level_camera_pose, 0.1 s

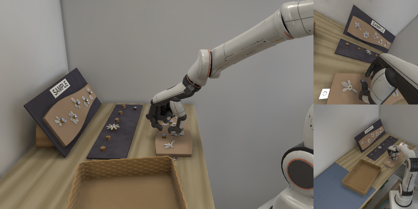R 28 444 910, -2 100 1, -87 -2 50, 8, tips 24 45 155, 25 88 157, 9 62 106, -14 57 94, -31 55 85. Base. Camera 482, 0 35 94, 100 1 0
R507611478498600501413498550008t500500500i500500500m500500500r500500500l500500500 B500500500

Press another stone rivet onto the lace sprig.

R507611477498600501413498550008t500499500m500500499
